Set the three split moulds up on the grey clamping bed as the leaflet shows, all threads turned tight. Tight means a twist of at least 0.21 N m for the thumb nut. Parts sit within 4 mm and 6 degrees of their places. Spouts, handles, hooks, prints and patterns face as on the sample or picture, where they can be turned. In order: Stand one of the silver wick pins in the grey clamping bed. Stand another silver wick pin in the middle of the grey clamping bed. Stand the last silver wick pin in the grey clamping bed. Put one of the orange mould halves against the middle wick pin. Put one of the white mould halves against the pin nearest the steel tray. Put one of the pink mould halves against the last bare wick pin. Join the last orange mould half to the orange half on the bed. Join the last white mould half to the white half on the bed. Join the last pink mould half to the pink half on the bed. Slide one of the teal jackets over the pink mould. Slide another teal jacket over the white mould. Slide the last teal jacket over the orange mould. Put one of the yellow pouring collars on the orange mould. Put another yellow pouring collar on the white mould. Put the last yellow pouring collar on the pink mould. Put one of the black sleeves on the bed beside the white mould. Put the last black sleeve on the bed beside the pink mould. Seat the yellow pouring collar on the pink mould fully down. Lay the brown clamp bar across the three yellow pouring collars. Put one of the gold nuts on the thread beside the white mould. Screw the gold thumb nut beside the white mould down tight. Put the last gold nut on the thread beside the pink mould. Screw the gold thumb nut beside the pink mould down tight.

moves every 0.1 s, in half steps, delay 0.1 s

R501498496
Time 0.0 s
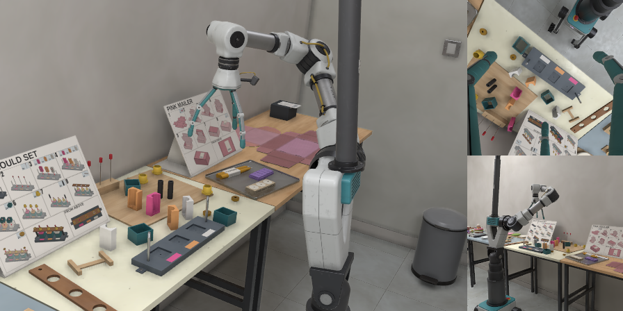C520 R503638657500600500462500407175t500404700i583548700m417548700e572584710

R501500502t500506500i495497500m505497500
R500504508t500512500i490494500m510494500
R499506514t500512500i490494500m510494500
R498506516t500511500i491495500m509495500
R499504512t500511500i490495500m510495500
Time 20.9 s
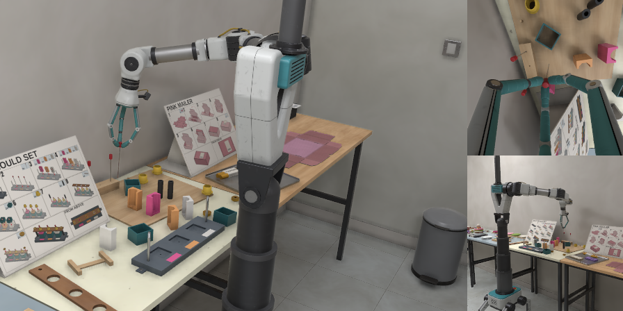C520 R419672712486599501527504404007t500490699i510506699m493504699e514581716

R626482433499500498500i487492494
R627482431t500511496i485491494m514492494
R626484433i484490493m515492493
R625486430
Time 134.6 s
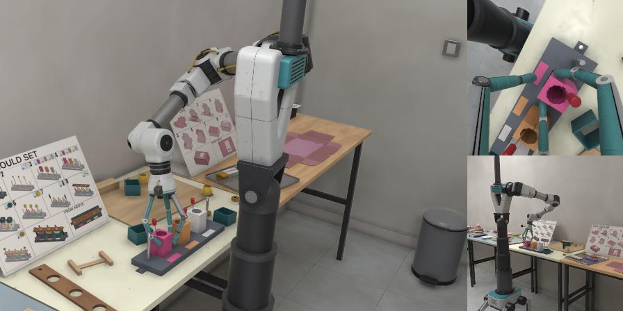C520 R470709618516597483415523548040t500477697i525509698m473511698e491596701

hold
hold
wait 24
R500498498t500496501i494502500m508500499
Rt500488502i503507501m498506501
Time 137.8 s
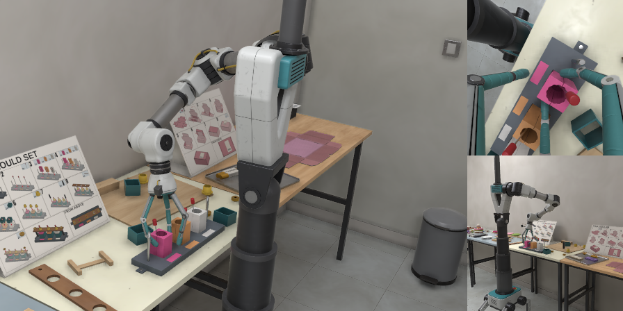C520 R470709618516597483415523548066t500460699i534519699m466519699e491596701

R501436496m499500500
R503414497
R500400500
R494406507502498500500
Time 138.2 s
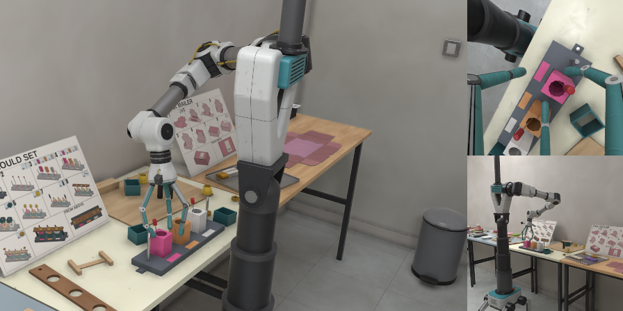C520 R470699618516597483415522548075t500457699i538522699m462522699e491590703

R484426515501496502500
R472458531505494505500
R459486546508490508500
R447518562511486513500e508484508
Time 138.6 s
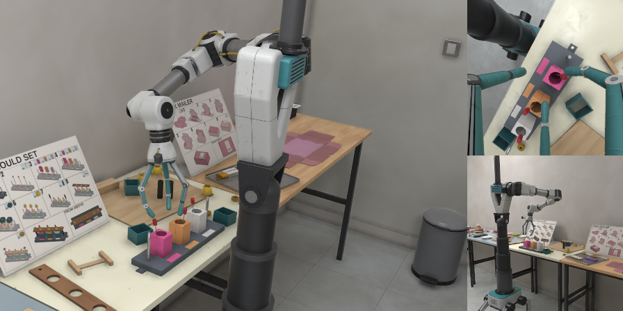C520 R467686621515598484414520547074t500457699i538522699m462522699e493582706

R436542571515482516500e503490505
R433562577516480518500
R433570575517482516500
R441578566513484513500
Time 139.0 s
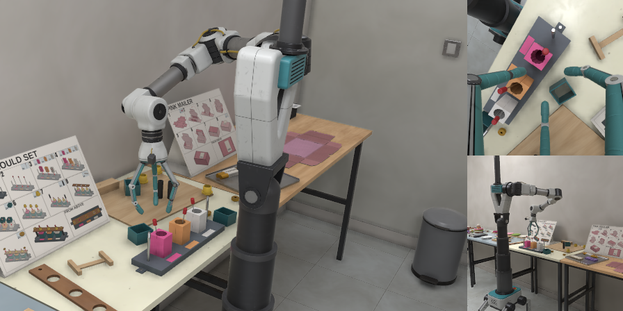C520 R456691633507599492409510540074t500457699i538522699m462522699e493581706

R452578557510488511500
R469570538506492508500
R481552520505496505500
R492530506
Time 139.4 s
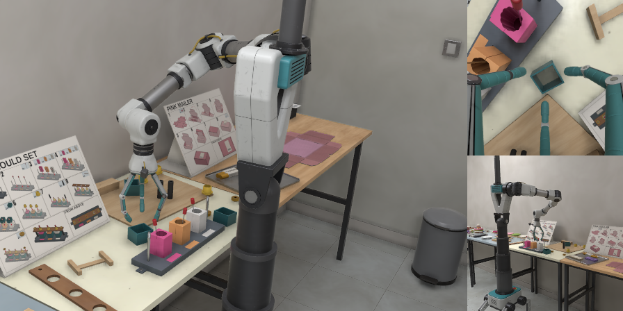C520 R447705644502600499405502532074t500457699i538522699m462522699e492586705

hold
hold
hold
R503510497
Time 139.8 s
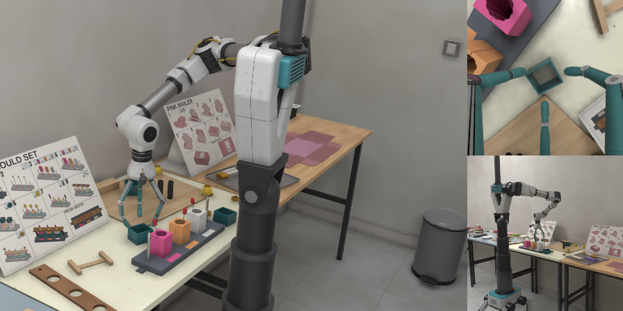C520 R446709645500600500405500532074t500457699i538522699m462522699e491588704

R503522497501500502500
R503534497
R502536499
R502532499
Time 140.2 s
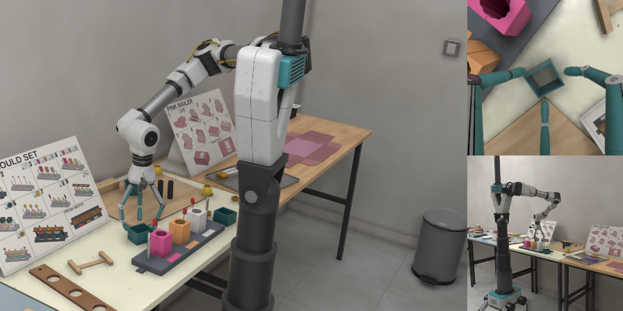C520 R446713645499600501405499532074t500457699i538522699m462522699e491590703

R502524499
R500514498
hold
hold
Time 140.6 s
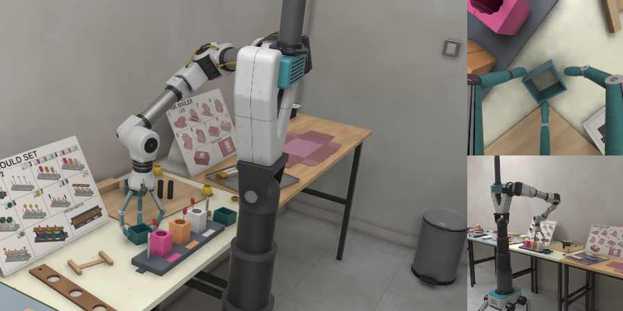C520 R446717645500600501405499532074t500457699i538522699m462522699e491593702

hold
R501480496
R501462496
R501448496
R502450499500498500500
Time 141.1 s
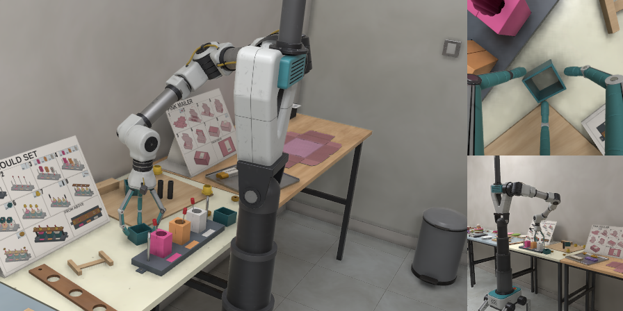C520 R446715645499600500405499532074t500457699i538522699m462522699e491591702

R502464499
hold
R501494496
hold
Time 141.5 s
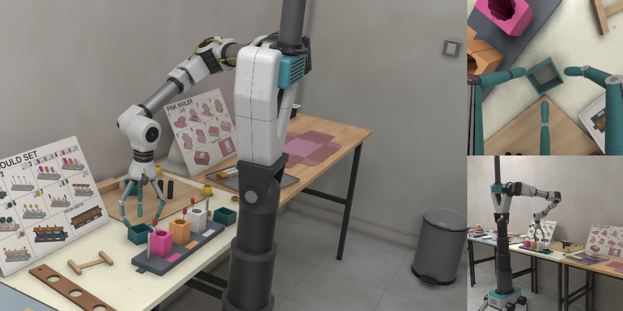C520 R446709645499600500405499531074t500457699i538522699m462522699e492588704

hold
R500510498500502500500
R498524500500502498500
R498536500
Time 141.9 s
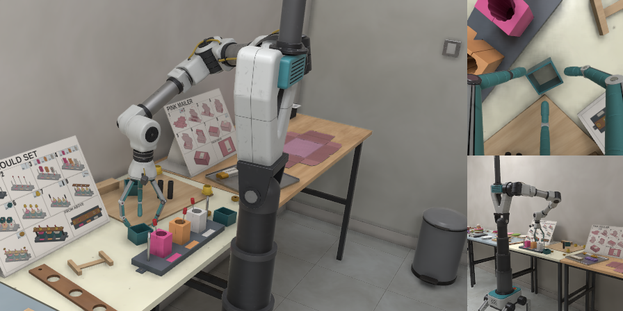C520 R446709645499600500405499531074t500457699i538522699m462522699e492588704

R499538498e492518490
R501534496
R502524499
R502514499
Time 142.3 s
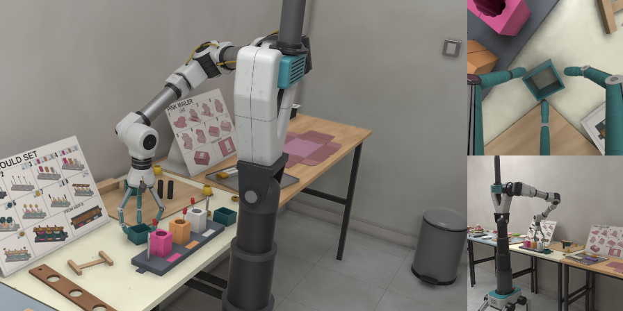C520 R445715645500600500405500532074t500457699i538522699m462522699e490591702

hold
R501500496
hold
hold
Rt500505500i495497500m505497500
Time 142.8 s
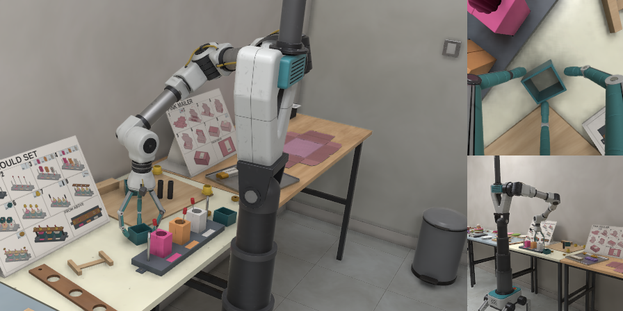C520 R446718645500600500405500532074t500457699i538522699m462522699e490592701

R500500498t500511500i490494500m510495500
Rt500512500i490494500m510494500
Rt500504499i495497499m505497499
Rt500514496i483490495m519487494
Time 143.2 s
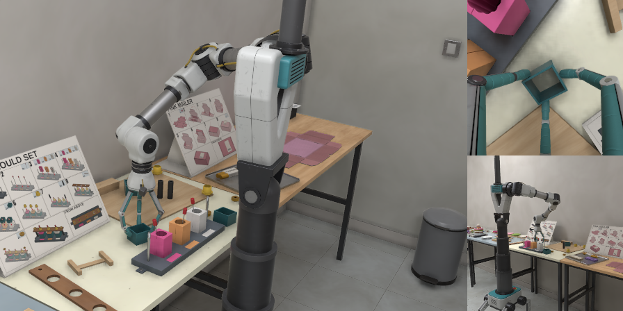C520 R445718645500600500405500532058t500465700i530517700m469519700e490593701

Rt500526492i468482488m534478487
Rt500533490i462478485m541474484
R503494497i463479486m540474484
R503478497
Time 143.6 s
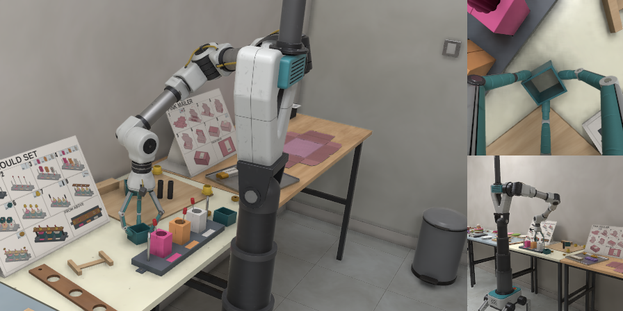C520 R445718645500600500405500532054t500467698i527516698m471519699e490593701

R503456497500502500500t500530491m539473484
R502422492500504500500m539472484
R507396487500510500500
R514378476500522500500
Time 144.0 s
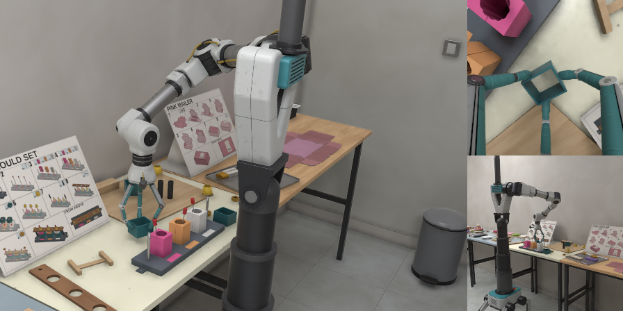C520 R446710645500600500406500533053t500467698i527516698m470519699e491589703

R520378466500536500500
R524390456500552500500e507452512
R528408449500564500500e503466507
R531430448500574500500e496480499
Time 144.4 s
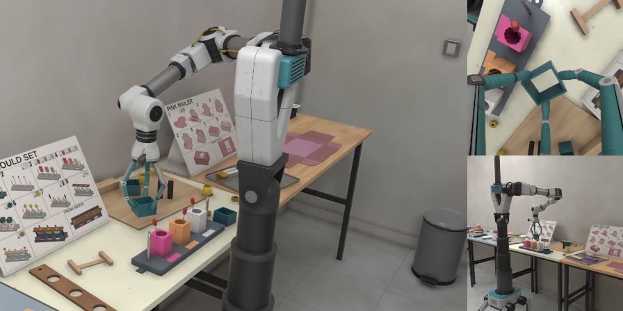C520 R449690640499600500415499553053t500467698i526516698m470519699e493580706

R531446446500578500500i465480487m539471484e494490499
R529458447500580500500e487494493
R529464447500582500500e486502491
R531470446500580500500
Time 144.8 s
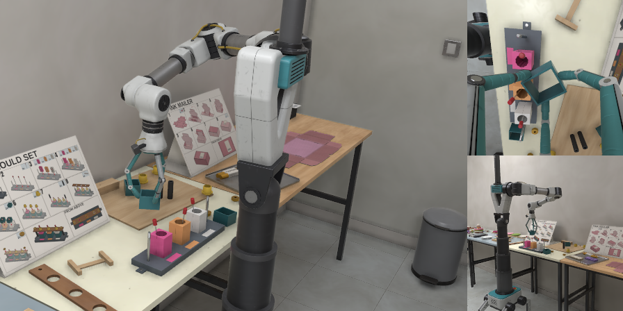C520 R454681631499600500448499585053t500467698i526516698m470518699e491577705

R533476446500578500500
R531488448500566500500
R525502454500552500500
R517526469500532500500
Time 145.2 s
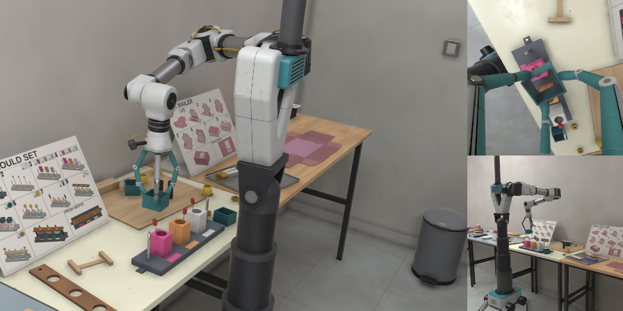C520 R459677622499600500489499599053t500467698i526516698m470518699e487579703

R512546484500516500500m539471483
R511562496
R512564503
R515558506500500500500
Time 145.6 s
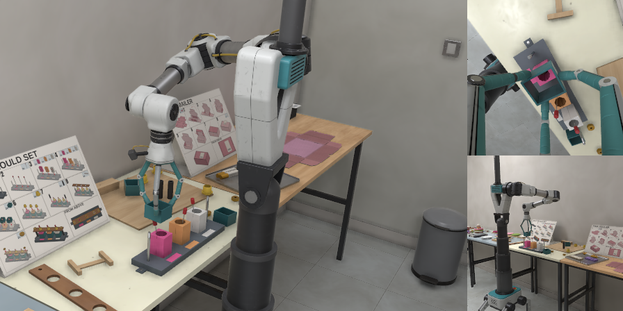C520 R461685620499600501500499600053t500466698i526516698m469518699e486585700

R515548506e513520505
R511530505
hold
hold
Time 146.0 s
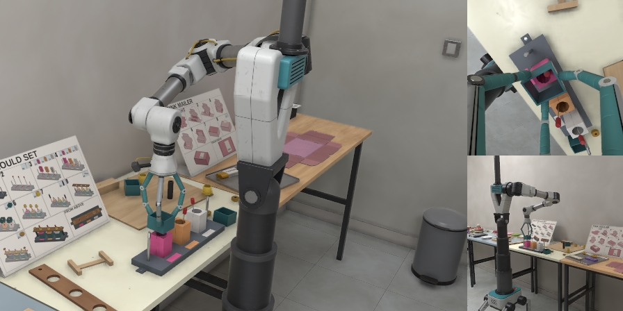C520 R463693621499600500500500600053t500466698i526516698m469518699e487589700

hold
R503508497500500498500
R503516495501498496500i467480488m539470483
R503522495
R501520496
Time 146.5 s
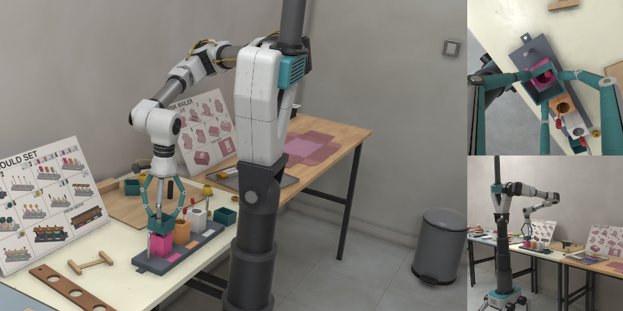C520 R464695621500600500500500600053t500466698i526516698m469517699e487590700

R501518496
R500516498
hold
R500506498t499531491i469480488m540471483
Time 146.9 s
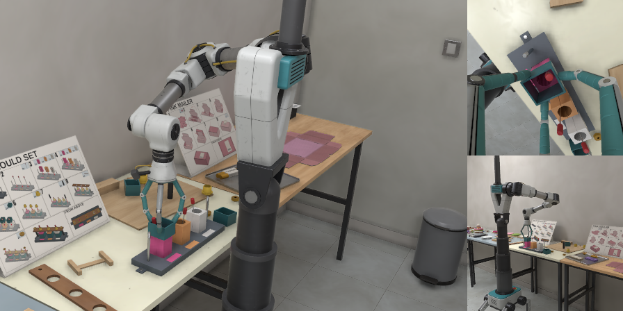C520 R464698621501600501499499600053t500466698i525516698m469517699e486592699

hold
hold
hold
R501516496t499536489i464477485m546468478
R501532496t499540487i460475482m550466475
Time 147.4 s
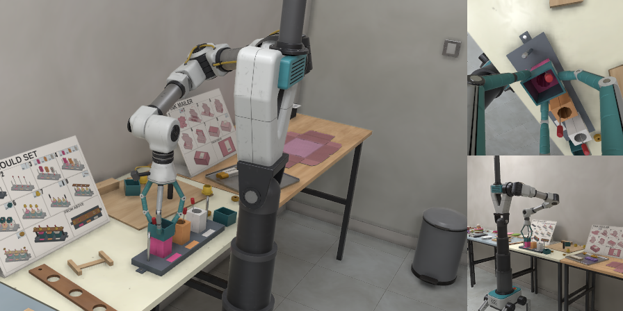C520 R464699621501600501499499600053t500466698i525516698m469517699e486593699

R503550497t499541487i459474482m551466474
R502560499m551465474
R505560497498500500500t499540486i462476483m549463473
R507554496t499540486i465479485m546460474
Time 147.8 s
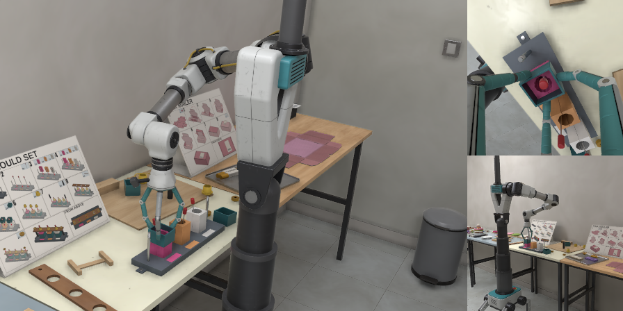C520 R463705621501600501499499600049t500467698i522513697m473520698e486596697

R507544496t499538487i467480486m543460476
R505538495t499537488i468481487m540460478
R505534495
R505530495i469482488m539459478
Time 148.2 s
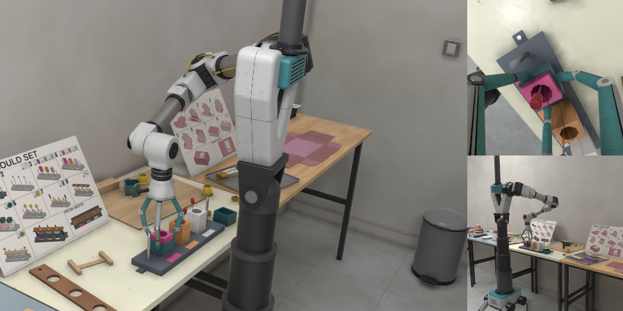C520 R463712621501600500499500600048t500467697i522513697m474521698e487600696

R505522497
Ri461476482m545469480
hold
hold
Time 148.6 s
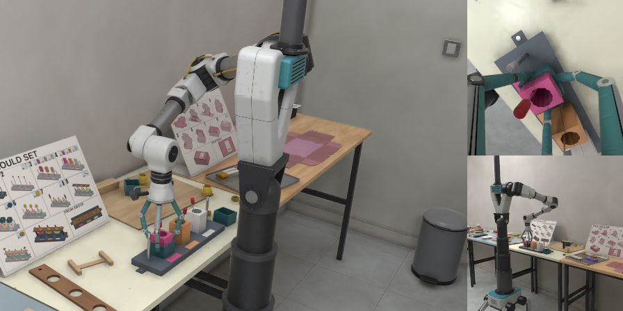C520 R463714621501600500499500600048t500468697i521514696m474521697e487601696

R509506496t500518496i480487494m523482493
R509494496t500499500i501500501m499498500
R509480496t500498500i502500501m498498500e499484506
R509466496t500498500i502501500m497499500
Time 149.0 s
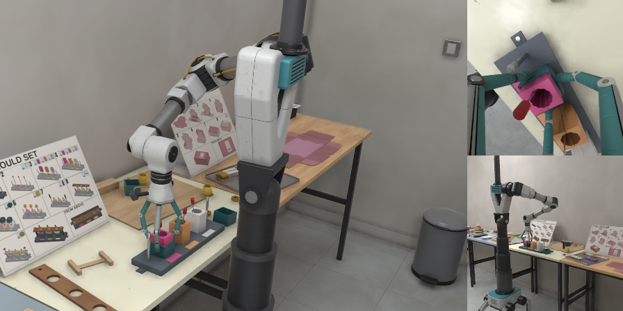C520 R463714621501600500499500600049t500468697i521514696m475523698e487601696

R509458496500500500500t500499500i502501500m498499500
R511460496500502502500t500498500m498500500
R509474496t500492501i511506502m492501501
Rt500492502i512506502m492500501
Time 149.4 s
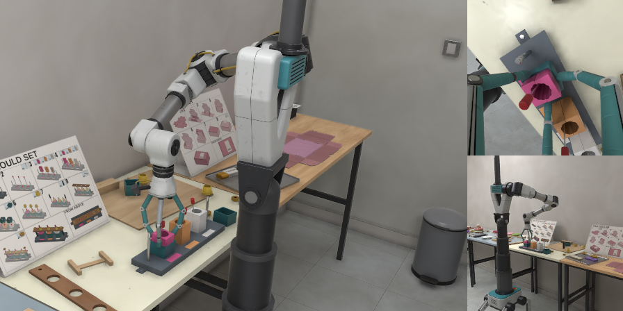C520 R464709621501600500499500600055t500465697i525515697m472523698e487598697

Rt500495502i511505502m493499501
Rt500499501
hold
Rt500502500i498499500m502498500
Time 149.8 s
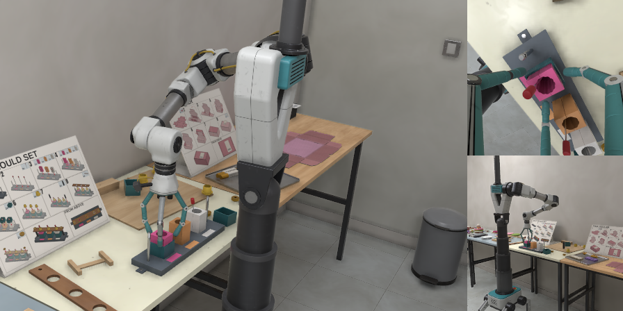C520 R465707620500600500500500600073t500457699i537521699m463522699e487597698

R500500498t500508500i492496500m507495500
Rt500504500i495497500m504497500
Rt500517496i479488495m521487495
R501500496t500502500i498499500m502499500
